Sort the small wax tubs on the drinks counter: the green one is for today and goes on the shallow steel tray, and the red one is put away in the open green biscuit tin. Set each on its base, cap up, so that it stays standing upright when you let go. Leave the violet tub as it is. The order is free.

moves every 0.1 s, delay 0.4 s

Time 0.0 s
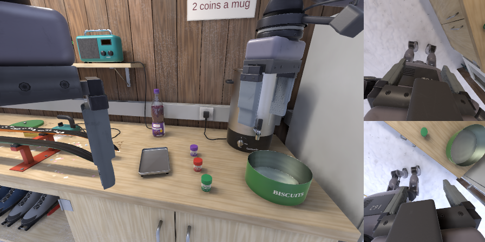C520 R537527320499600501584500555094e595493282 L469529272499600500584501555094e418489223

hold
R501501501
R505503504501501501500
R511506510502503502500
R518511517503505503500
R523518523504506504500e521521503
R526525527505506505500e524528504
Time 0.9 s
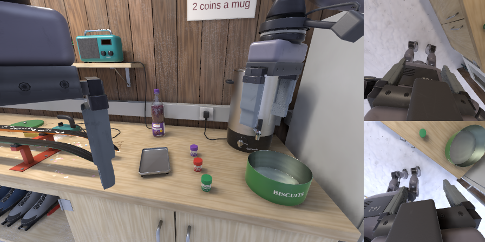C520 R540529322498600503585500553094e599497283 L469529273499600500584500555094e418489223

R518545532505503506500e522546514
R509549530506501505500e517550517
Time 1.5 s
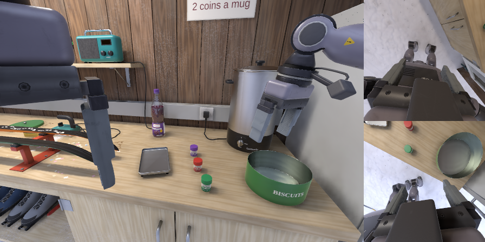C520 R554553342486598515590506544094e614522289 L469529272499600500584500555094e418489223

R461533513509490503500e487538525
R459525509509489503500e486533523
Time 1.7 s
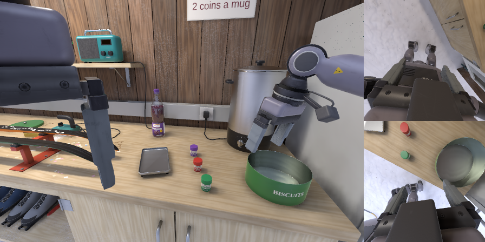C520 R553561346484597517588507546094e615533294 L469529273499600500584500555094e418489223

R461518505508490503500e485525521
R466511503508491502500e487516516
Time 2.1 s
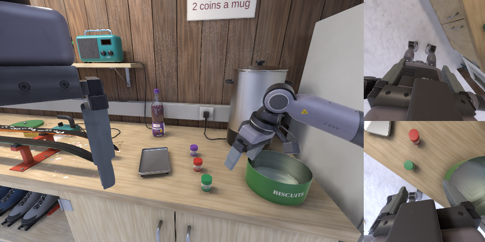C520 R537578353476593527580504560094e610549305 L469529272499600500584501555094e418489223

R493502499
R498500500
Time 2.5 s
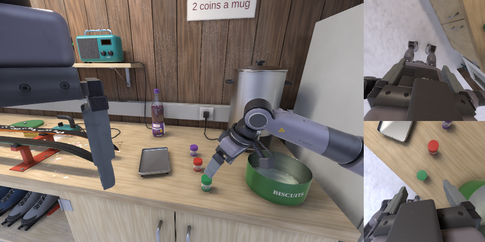C520 R526581354470590531573501568094e605555310 L469529273499600500584501555094e418489223

hold
hold
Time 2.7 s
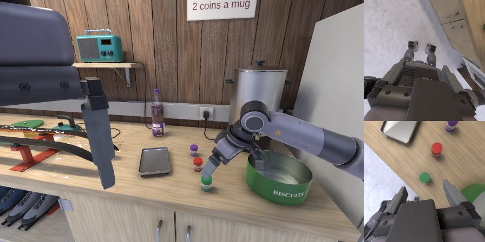C520 R525581354470590532573499568094e604554310 L469529273499600500584501555094e418489223

R498509503500499500476
R496519507
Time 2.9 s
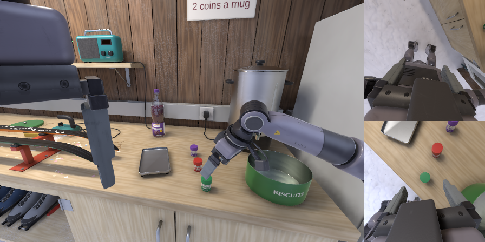C520 R525581354470590532573500568094e604554310 L469529273499600500584501555094e418489223

R493529510
R491534512500500501500
R491534512
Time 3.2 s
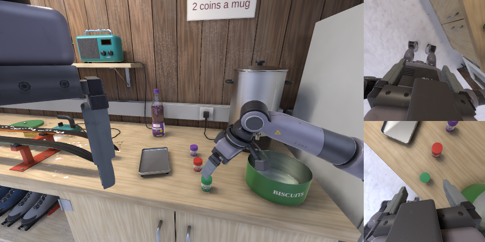C520 R525582354470590532573500569094e605555310 L469529273499600500584501555094e418489223

R492528510500500500486
R494520507
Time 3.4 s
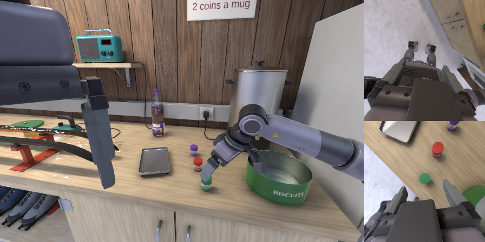C520 R523588356470590532572500569070e604556311 L469529273499600500584501555094e418489223

R496513505
R498507503
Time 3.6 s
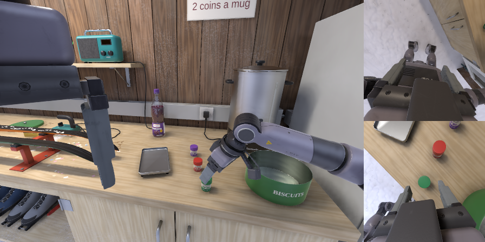C520 R522594358470590532572500569070e603559312 L469529273499600500584501555094e418489223

hold
hold
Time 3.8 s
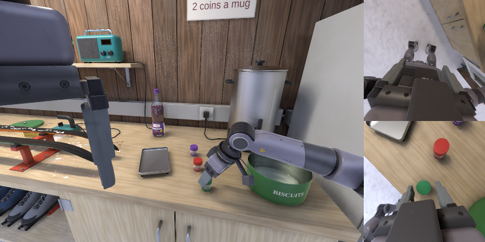C520 R520600360470590532572500569056e601561312 L469529272499600500584501555094e418489223

R500499500500500500477
hold
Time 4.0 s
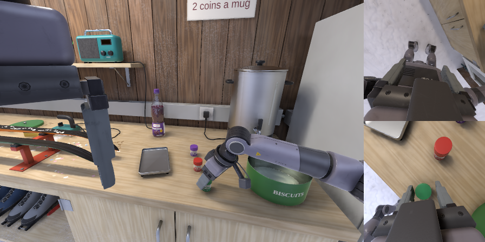C520 R519602361470590532572500569056e601562313 L469529273499600500584501555094e418489223

hold
hold
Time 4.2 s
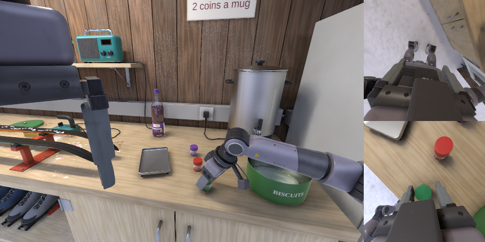C520 R519602361470590532572500569056e601562313 L469529273499600500584501555094e418489223

hold
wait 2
R500500499500500500495
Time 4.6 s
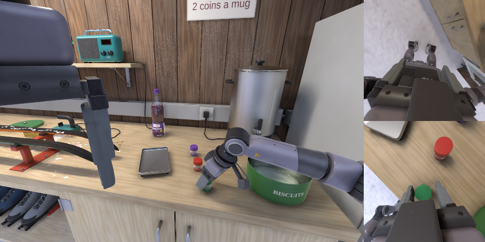C520 R519602361470590532572500569036e601562313 L469529273499600500584501555094e418489223

hold
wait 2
R497491503
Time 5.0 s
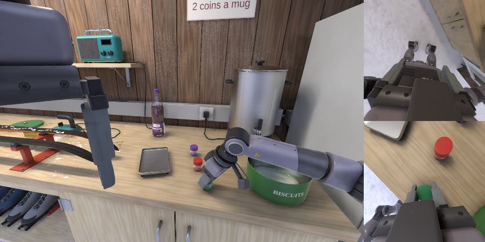C520 R519602361470590532572500569036e601562313 L469529273499600500584501555094e418489223

R493482506
R482477514500503500500
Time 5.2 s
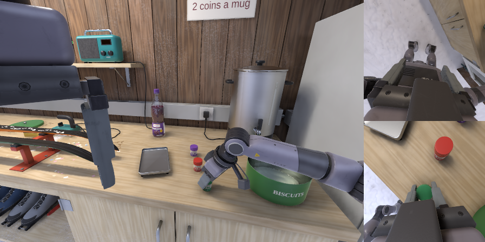C520 R519602361470590532572500569036e601562313 L469529273499600500584501555094e418489223

R471479521500507500500
R462485528500511500500
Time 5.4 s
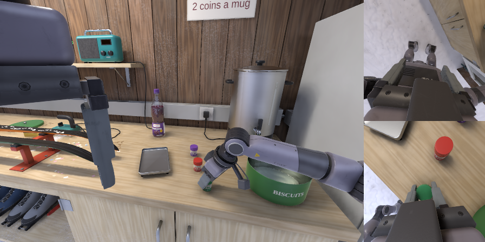C520 R519601361470590532572500569036e600562313 L469529273499600500584501555094e418489223

R457491532500513500500
R455494534500514500500
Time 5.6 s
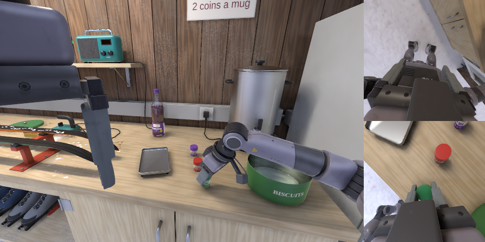C520 R516596364470590532573500568036e596564316 L469529273499600500584501555094e418489223

R454495534500514501500
R454496534501515501500
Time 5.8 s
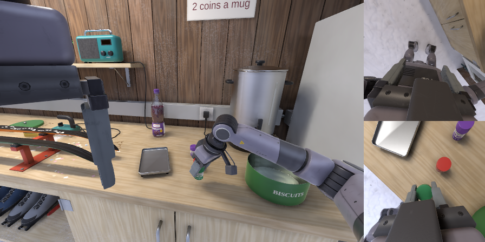C520 R509592369473590534578500562036e585567322 L469529272499600500584501555094e418489223

R454497534501515500500
R455498534501514500500
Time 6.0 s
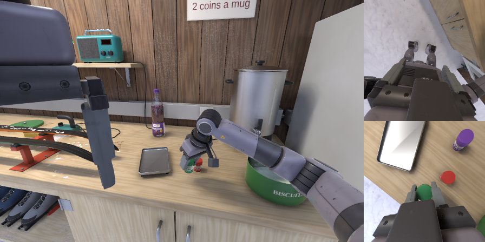C520 R499591376476590536584500554036e572568327 L469529272499600500584501555094e418489223

R457500533501513501500
R463506528501512501500
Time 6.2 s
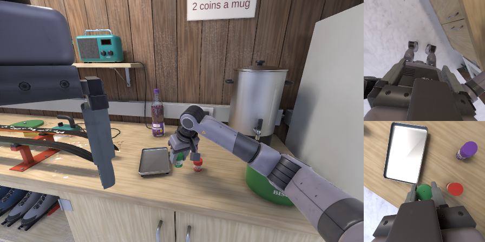C520 R490590383480590538589501545036e560567330 L469529272499600500584501555094e418489223

R471513522500510500500
R483516514501506500500
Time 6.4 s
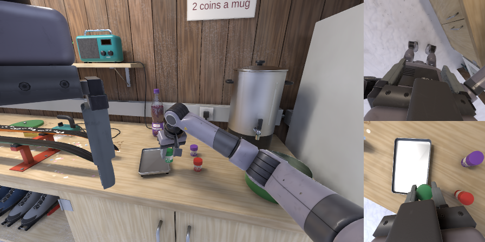C520 R481590391484590540593500536036e546564331 L469529272499600500584501555094e418489223

R492514507
R499510503
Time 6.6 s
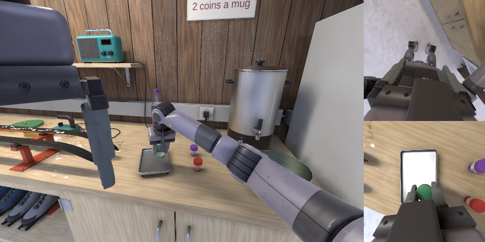C520 R473590397487590541596501528036e534559330 L469529272499600500584501555094e418489223

hold
R500501501
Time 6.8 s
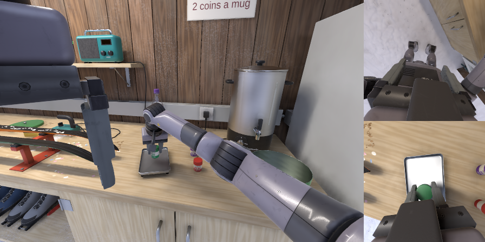C520 R469593400490590542597500523036e526557328 L469529272499600500584501555094e419489223

hold
hold
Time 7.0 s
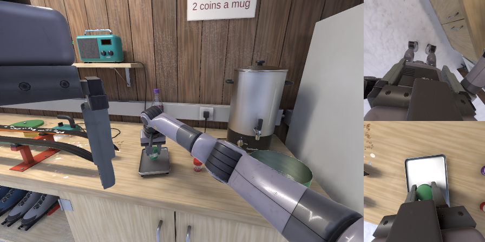C520 R468595400490590543597500523036e525558328 L469529272499600500584501555094e418489223

hold
R500502500
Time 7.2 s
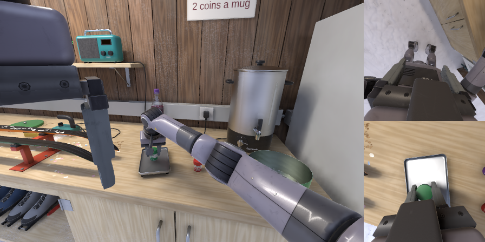C520 R468596401490590543597500523036e525558328 L469529273499600500584501555094e418489223

R500504500
R500506500
R500506500
R500506500
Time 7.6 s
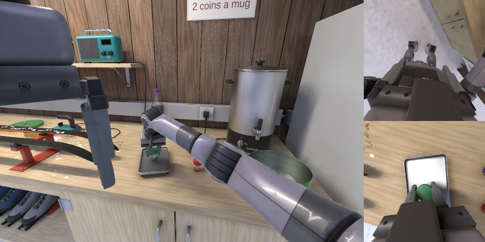C520 R468596401490590543597500523036e525558328 L469529273499600500584501555094e418489223

R500505500
R500500500
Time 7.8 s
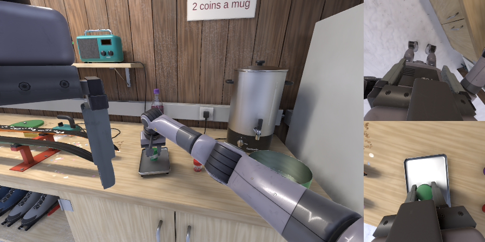C520 R468597401490590543597500523036e525558328 L469529273499600500584501555094e418489223

hold
hold
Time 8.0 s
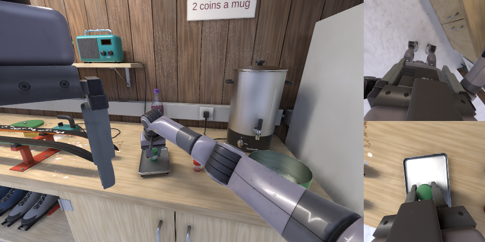C520 R468598401490590543597500523036e525559328 L469529273499600500584501555094e418489223

hold
hold
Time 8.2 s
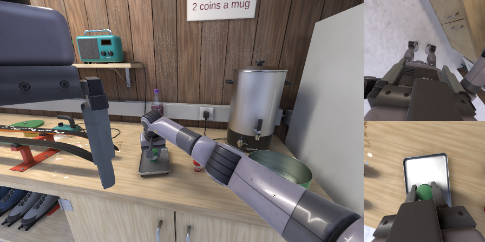C520 R468598401490590543597500523036e525559328 L469529273499600500584501555094e418489223

hold
R500500500500500500534
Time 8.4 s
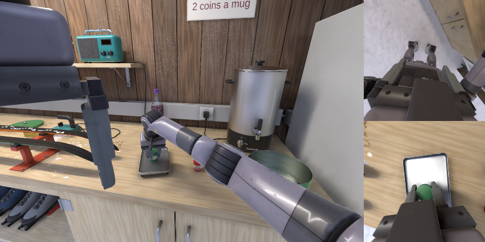C520 R468598401490590543597500523036e525559328 L469529273499600500584501555094e418489223

hold
hold
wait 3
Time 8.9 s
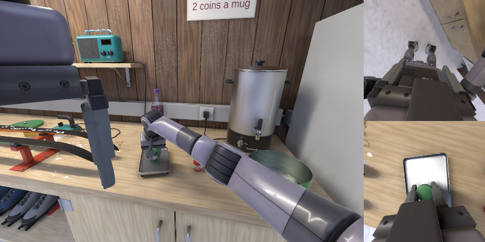C520 R468598401490590543597500523036e525559328 L469529273499600500584501555094e418489223

hold
hold
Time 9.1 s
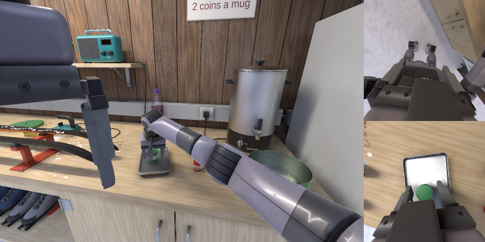C520 R468598401490590543597500523070e525559328 L469529273499600500584501555094e418489223

R500490500
R501479500
R503467499499501500500
R509462496498502500500
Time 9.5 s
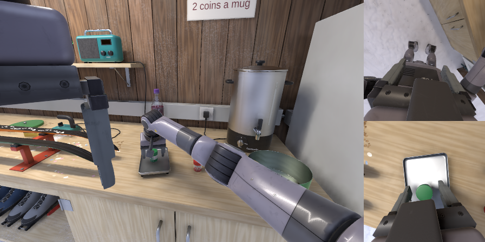C520 R468598401490590543597500523070e525559328 L469529273499600500584501555094e418489223

R521462492498503499500
R535470487497504499500
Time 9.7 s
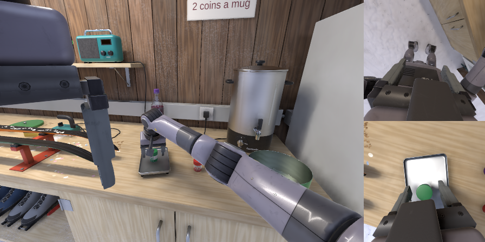C520 R468592401490590543597500523070e525557328 L469529273499600500584501555094e418489223

R546485484497505499500
R551498482497505499500
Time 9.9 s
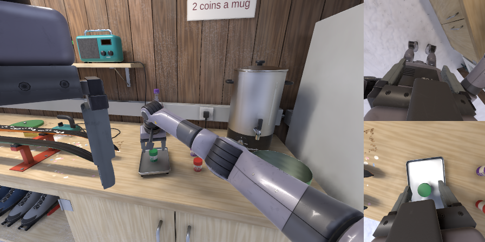C520 R470584400490590542598501521070e526553328 L469529273499600500584501555094e418489223

R552506481497505499500e551521503
R552508480497505499500
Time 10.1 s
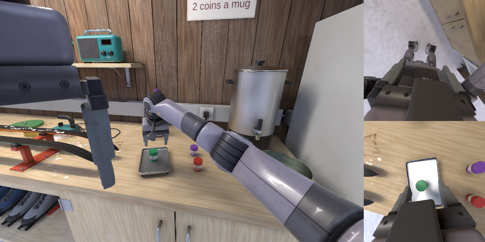C520 R476579397492591541598501519070e533552331 L469529273499600500584500555094e418489223

R551510481497505499500
R549513481496505499500
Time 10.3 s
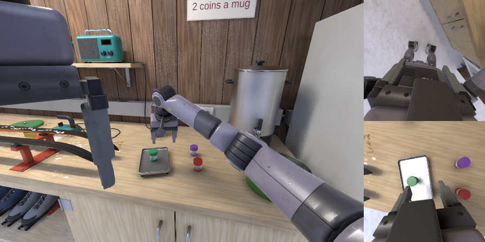C520 R486578394493592539599501515070e544555332 L469529273499600500584500555094e418489223

R541515484497504499500
R531515488497503499500
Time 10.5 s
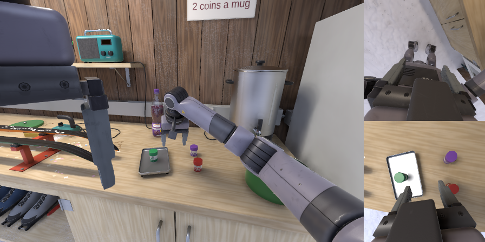C520 R496580389495592538599501512070e554559332 L469529272499600500584501555094e418489223

R518514493
R509512497
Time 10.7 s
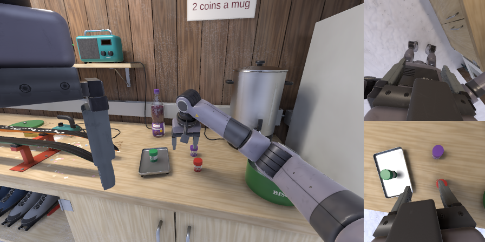C520 R509583384497593536600500508070e564562331 L469530273499600500584501555094e418489223

hold
hold
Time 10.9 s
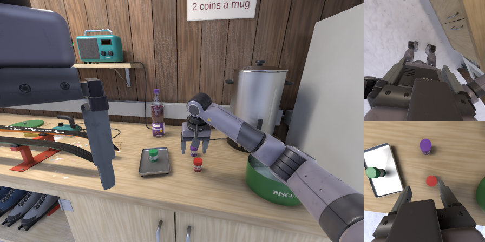C520 R513585382498594535600500506070e570563329 L469529273499600500584501555094e418489223

hold
R501511504
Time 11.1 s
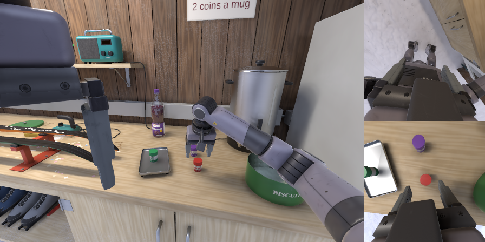C520 R515588382498594534600500506070e573564328 L469529273499600500584501555094e418489223

R502523508
R503531511
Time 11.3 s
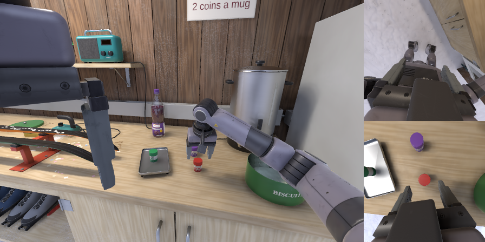C520 R516588382498594534600500506070e573564328 L469529273499600500584501555094e418489223

R501531511501500500486
R501525509
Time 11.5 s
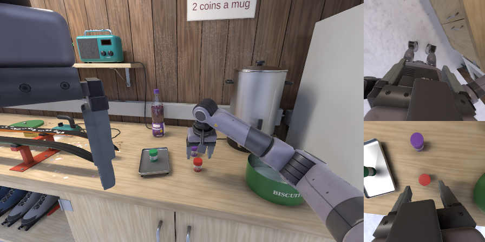C520 R516591383498594534600500506070e573565328 L469529273499600500584501555094e418489223

R500517506
R500508503
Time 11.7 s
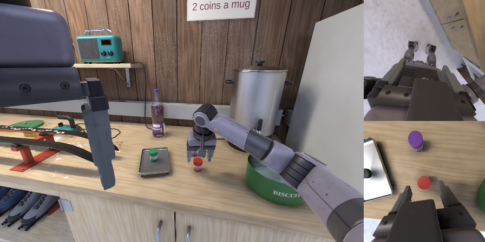C520 R516597385498594533600500506070e574567327 L469529272499600500584501555094e418489223

hold
hold
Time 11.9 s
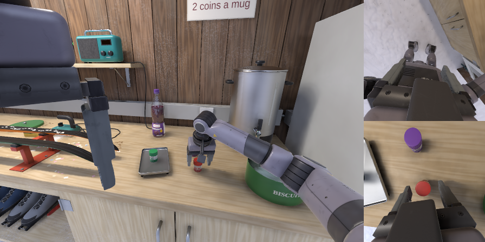C520 R517601386498594534600500506070e574568327 L469529272499600500584501555094e418489223

R500500500500500500477
hold
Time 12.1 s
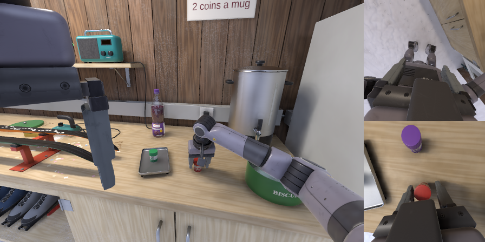C520 R517604387498594534600500506056e574569327 L469529272499600500584501555094e418489223

hold
hold
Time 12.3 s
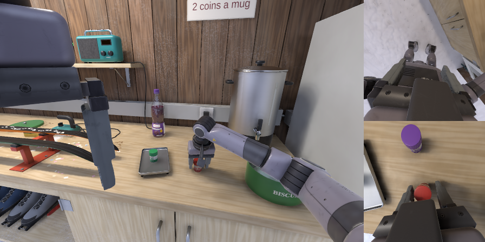C520 R517604387498594534600500506056e574569327 L469529273499600500584501555094e418489223

R500500500500500500492
hold
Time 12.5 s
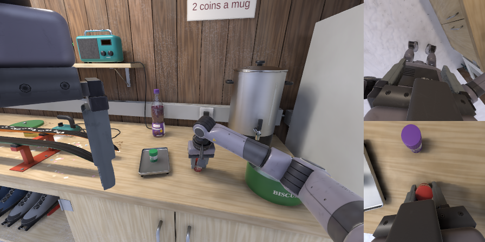C520 R517604387498594534600500506038e574569327 L469529273499600500584501555094e418489223

hold
R500490500
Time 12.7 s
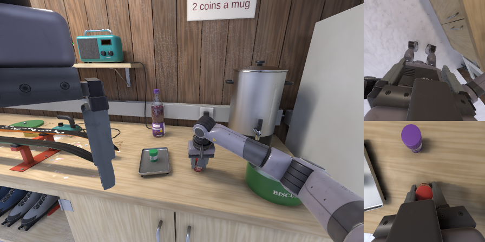C520 R516604387498594534600500506038e574569327 L469529273499600500584501555094e418489223

R500479500
R500466500
R503459498e495487505
